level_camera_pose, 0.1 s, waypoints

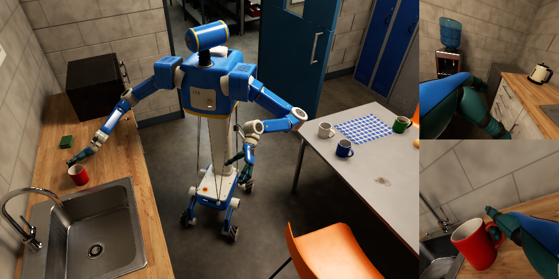R -778 1077 1035, 16 42 -89, -99 1 -17, 0, tips 65 96 80, 22 67 97, 5 68 102. L 42 900 815, -72 59 -36, -45 0 89, 96, tips 15 12 123, 21 -106 124, 4 -106 125. Base. Camera 2034, -4 65 76, 100 7 0
R306769509516542411401501483000t500500500i500500500m500500500 L511725454428559464455500589096t500500500i500500500m500500500 B500500500

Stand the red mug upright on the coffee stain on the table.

R306769509515542411401501484000m500501500
